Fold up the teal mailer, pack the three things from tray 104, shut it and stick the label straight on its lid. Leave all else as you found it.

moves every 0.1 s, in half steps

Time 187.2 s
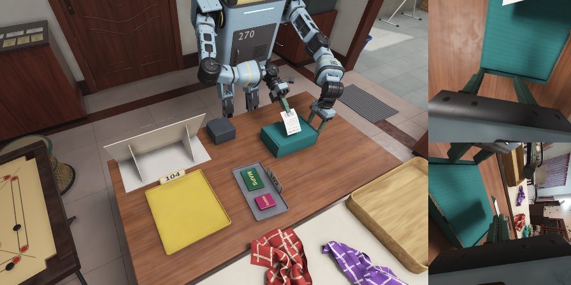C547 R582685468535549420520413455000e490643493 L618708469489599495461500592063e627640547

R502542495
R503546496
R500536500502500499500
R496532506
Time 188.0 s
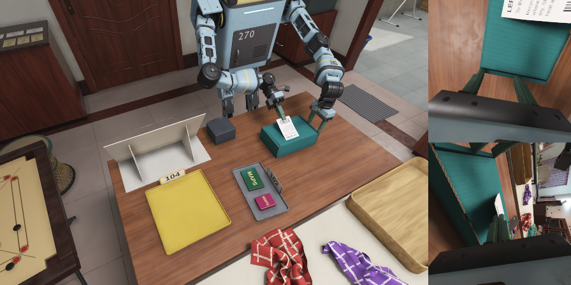C547 R580700472535550421519413454000e489651497 L618708469489599495461500592063e627640547

R495536512e504512507
R496538509
R498536505
R498524501
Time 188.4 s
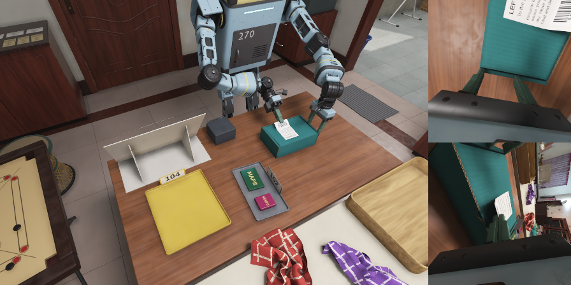C547 R579707474535550421520413454000e490654499 L618708469489599495461500592063e627640547

hold
hold
hold
hold
R500502500501500502514
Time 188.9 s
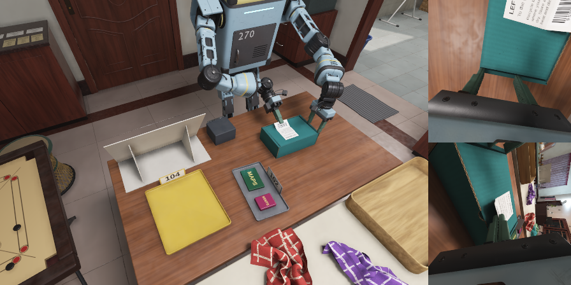C547 R579707474535550421520413454000e490654499 L618708469489599495461500592063e627640547

R499498503
R494494514
R489492523505502502500
R490488521521500510500
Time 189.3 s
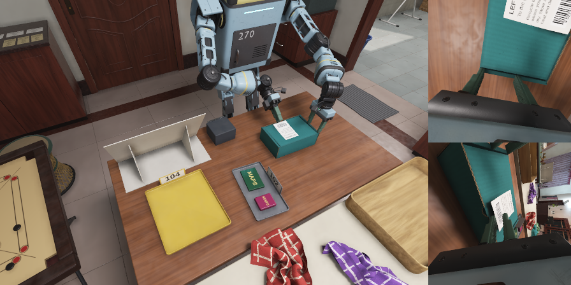C547 R578706478533553422521415451014e489654499 L618708469489599495461500592063e627640547

R494482505538500517500
R501486475546500520500
R506496450548500521500
R512502429548500521500
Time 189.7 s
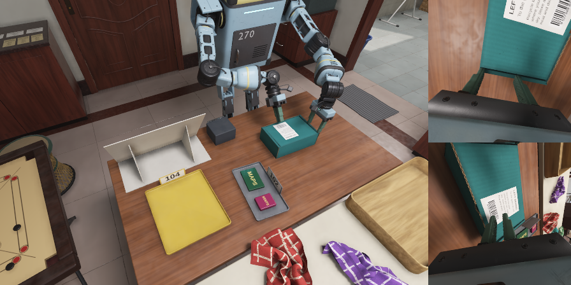C547 R578703471523579444532439427014e489647495 L618708469489599495461500592063e627640547

R518502424547500519500
R527506420538500514500e556466492
R533510419527498509500e568476502
R532514426519498506500
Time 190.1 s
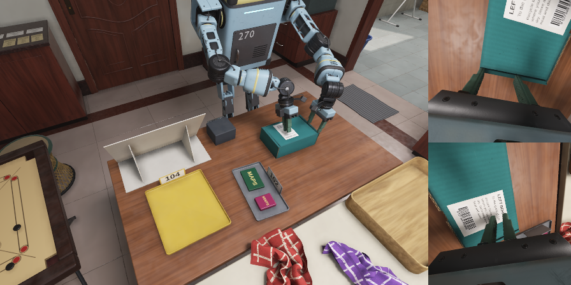C547 R584704455515593466537463415014e500640493 L618708469489599495461500592063e627640547

R528514435514500506500
R520522450512500505500
R513528471
R504528487
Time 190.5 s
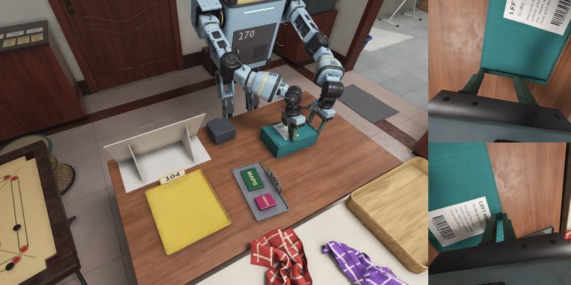C547 R587709446512595472538470413014e514639497 L618708469489599495461500592063e626639547

hold
hold
R500512496
R498512501
R487514524
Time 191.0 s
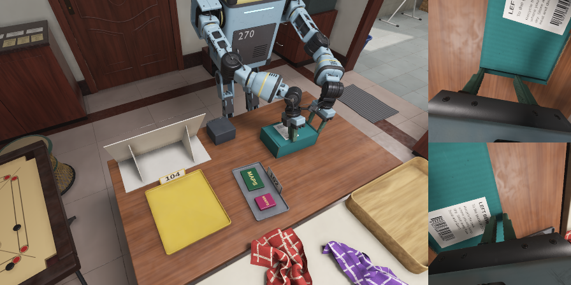C547 R587709446513595472538469413013e515640498 L618708469489599495461500592063e626639547

R475514553
R467514572
R467514577e440510487
R469516576e449508492
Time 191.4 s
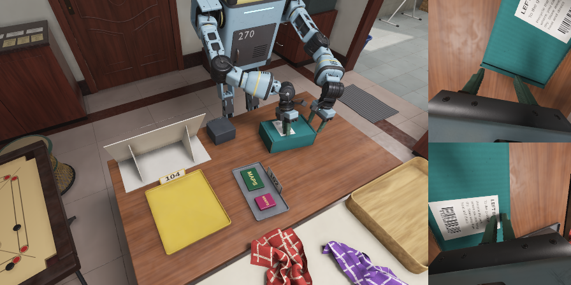C547 R581709458513595470538468413012e502641494 L618708469488599496462499592064e625639547

R478514569e462510496
R504508527
R533502481
R556500452
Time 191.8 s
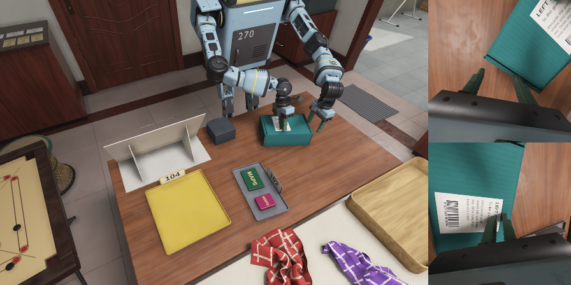C547 R581709463512595472538469413014e501641494 L618708469488599496461499592064e625639547

R559500439 L504518498
R555500439
R547500443
R532506462
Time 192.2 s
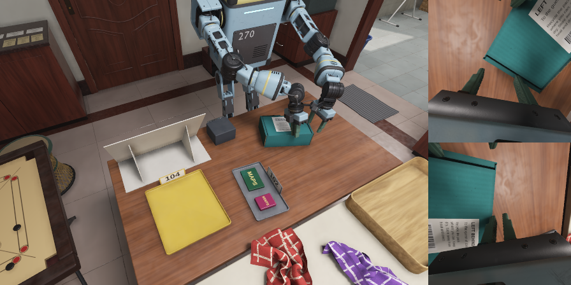C547 R593708451512595472538470413014e518640499 L618708469488599496461499592064e625639547

R514514484
R494514514
R478510545
R470506564e431510474
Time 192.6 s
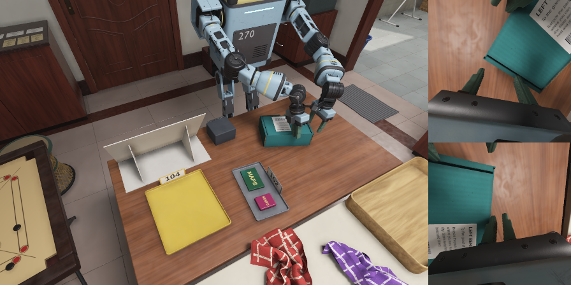C547 R592710453512595471538469413013e517641499 L618708469488599496461499592065e625639547

R472506574503500501500e440508478
R477506579e450510485
R478508578e455512491
R487508558
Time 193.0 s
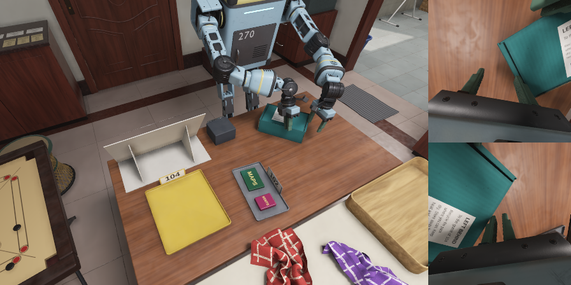C547 R586710467512595471538468413013e505642495 L619708470488599497462498592065e626639547

R496508529
hold
hold
R498486505503506501500 L501496497497502499525
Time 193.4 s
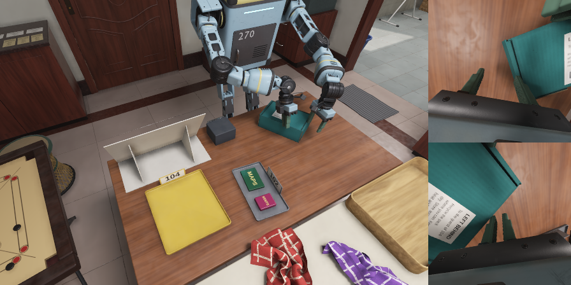C547 R585710470512595471538469413013e503643495 L618708469488599497462498592065e625639547

R494468510500516500500 L498478501500510500500
R490468516500532500500 L498474505499526498500
R482490527500546500500 L495484512497542499500
R480504532501550502500 L492500515498550501500
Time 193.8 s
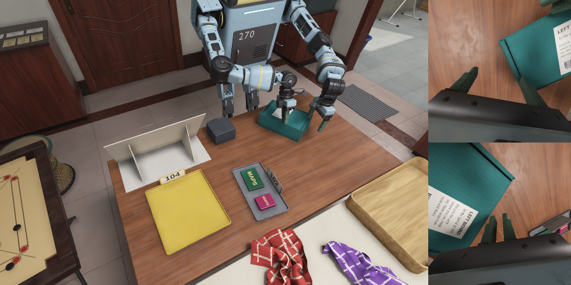C547 R582705474506595469518469407014e503642495 L617704471488599499479499598090e629639548

R482504531501550502500 L492504515501550502500
R482504531502552499500 L491504513500550500500
R480506532502552499500 L489504514500550500500e505496502
R479504533501552502500 L492502515500552500500
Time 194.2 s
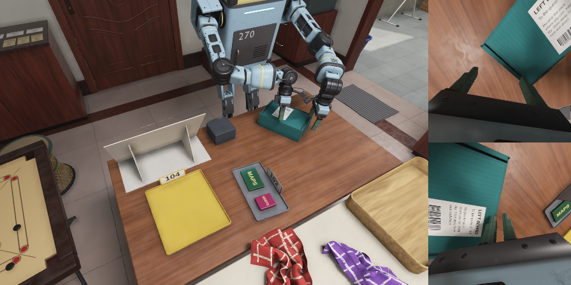C547 R578705480494595470482469407014e505646497 L616704474489599503517499599090e631639548

R480504532501550502500e511512508 L492500515501552502500
R481508530500548500500e508514507 L492506515501550502500
R483512524500544500500e504518509 L493510513501546502500
R487520515502528499500e503516510 L495520507500532500500
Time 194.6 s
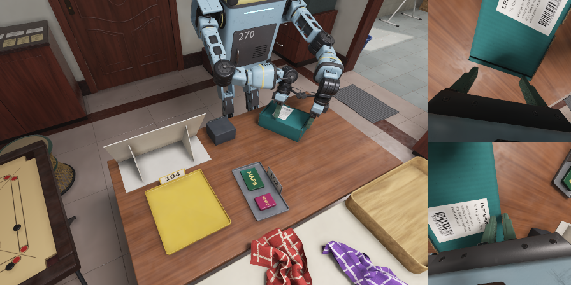C547 R574706487484595473451469419014e506649499 L614705476490599506552500586090e632639549

R494524505 L497530504500514500500
R497520499501502502500 L499536503
R500510500 L499534503
L499532503
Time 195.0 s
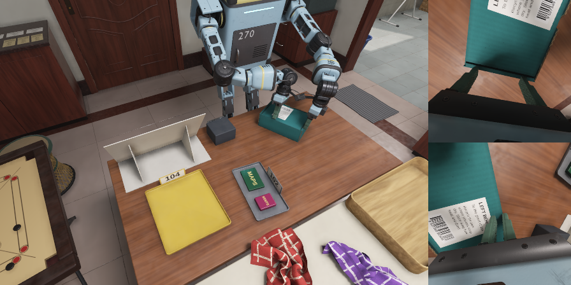C547 R574709487482595474446469422013e507650500 L614708477490599506557501582089e629640549

hold
hold
R516508519
R530508538
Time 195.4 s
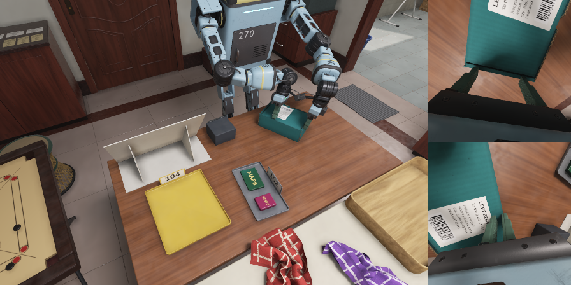C547 R574709488481595474446468422010e507650500 L614708477489599506557501582089e628640548

R542508557504500498500
R543510559
R543510559504500498500
R543510559
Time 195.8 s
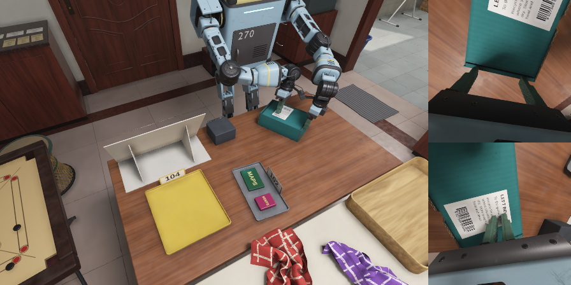C547 R581709499481595474445468423010e515652504 L613708477489599507558501581089e629640548

R543510559504500498500
R539508552
R520500508
R497492459
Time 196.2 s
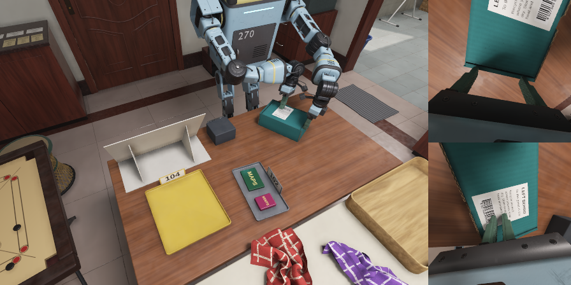C547 R586709507481595475445468423014e521654508 L613708477489599507558501581089e629640548

R482492424
R476494416
R475498414e469478473
R477498422e475478477
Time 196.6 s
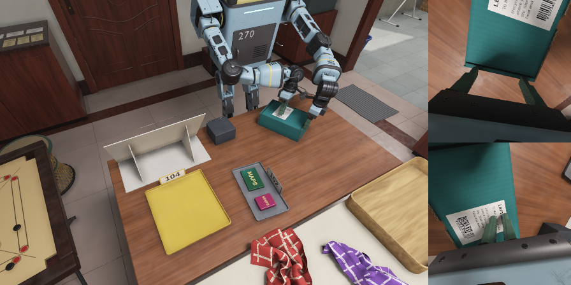C547 R582708491482595475445469422014e515650503 L614708477489599507558501581089e629640548

R486506449
R498514483
R514514515
R529510535
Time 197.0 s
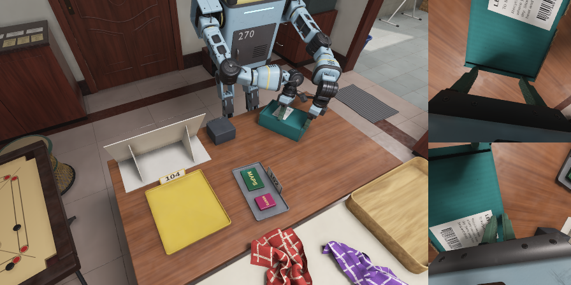C547 R580709485481595475445469423012e514649502 L614708477490599507558501581089e629640548

R538510550
R540510554
R540510554
R539510552502500499500
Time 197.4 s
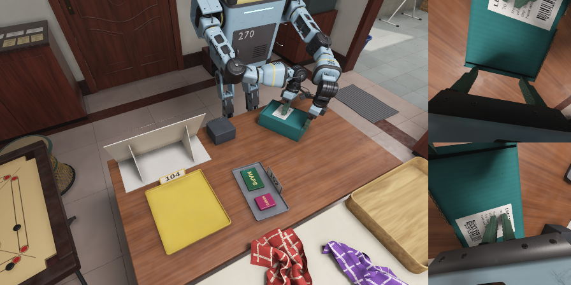C547 R587709495481595474445468423012e521650506 L614708477489599507558501581089e629640548

R540510554
R538510550
R526510534
hold
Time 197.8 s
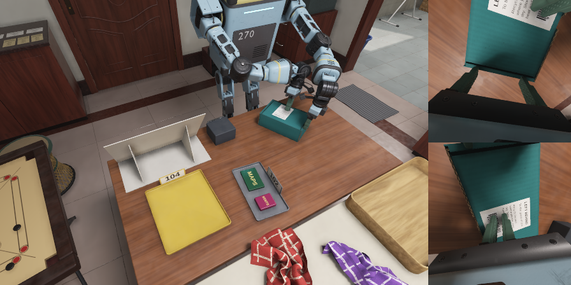C547 R594709504481595474445468423011e528651511 L614708477489599507558501581089e629640548

hold
R514508515504502498540
R520504521504504498540
R518478522504502498540
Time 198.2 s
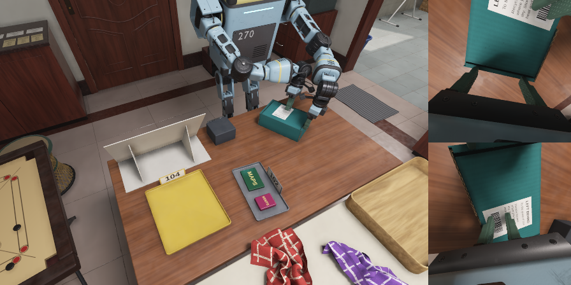C547 R595709505481595474444468424031e529651512 L614708477490599506558501581089e629640548

R506450513504498498533e500478487 L501526502
R478432491505494497500e471462459 L501500502501496497500
R447436479509490496500e441446436 L503466501
R423450476511484495500e413436425 L510436506499494498500
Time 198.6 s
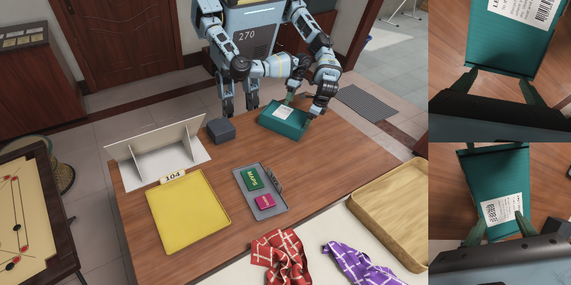C547 R591697505484596477446472420064e524645504 L614706477490599507558500582090e632639549

R408460477513480494500e395442434 L518422518497488499500
R401470476515480495500e386464450 L538436539497476499500
R400472474516480496500 L555444553496466497500
R401474471516480496500 L567452563496460497500
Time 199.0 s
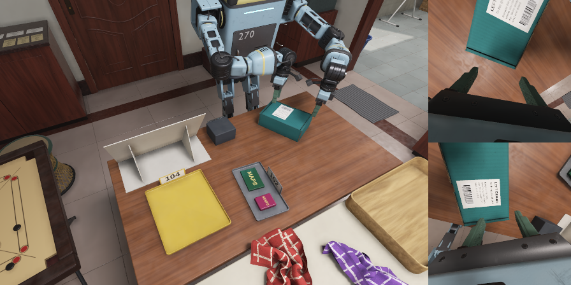C547 R571688499491598484458482411064e500635492 L621690484491600502544502590090e648635557

R401472471515478495500 L566450565496458497500
R401470471515478495500 L566450565498458496500
R402470473513480496500 L559454560499460498500
R403472472513480496500 L539474538500474500500
